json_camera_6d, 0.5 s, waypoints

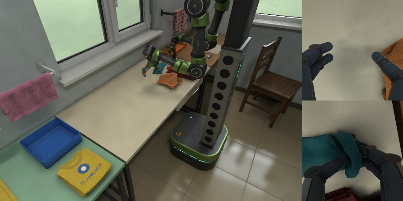R 206 -409 1823, 8 76 65, 82 -42 39, 2, tips 0 -8 140, 12 11 144, -12 12 144. L -16 -213 1424, -28 60 75, 84 -22 49, 70, tips 0 44 146, 12 -44 147, -12 -43 147. Base. Camera 979, -3 -78 -62
{"right": {"position": [0.206, -0.409, 1.823], "rotation": [-0.563, -0.503, 0.656, 0.823, -0.418, 0.385], "gripper": 0.002, "thumb": [0.000, -0.008, 0.140], "index": [0.012, 0.011, 0.144], "middle": [-0.012, 0.012, 0.144]}, "left": {"position": [-0.016, -0.213, 1.424], "rotation": [-0.458, -0.770, 0.444, 0.844, -0.221, 0.488], "gripper": 0.070, "thumb": [0.000, 0.044, 0.146], "index": [0.012, -0.044, 0.147], "middle": [-0.012, -0.043, 0.147]}, "base": [0.000, 0.000, 0.000]}

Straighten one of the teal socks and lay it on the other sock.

{"right": {"position": [0.203, -0.407, 1.822], "rotation": [-0.563, -0.500, 0.658, 0.821, -0.433, 0.373], "gripper": 0.000, "thumb": [0.000, 0.008, 0.133], "index": [0.012, -0.004, 0.137], "middle": [-0.012, -0.005, 0.137]}, "left": {"position": [-0.016, -0.213, 1.424], "rotation": [-0.458, -0.770, 0.444, 0.844, -0.221, 0.488], "gripper": 0.070, "thumb": [0.000, 0.044, 0.145], "index": [0.012, -0.044, 0.147], "middle": [-0.012, -0.044, 0.147]}, "base": [0.000, 0.000, 0.000]}
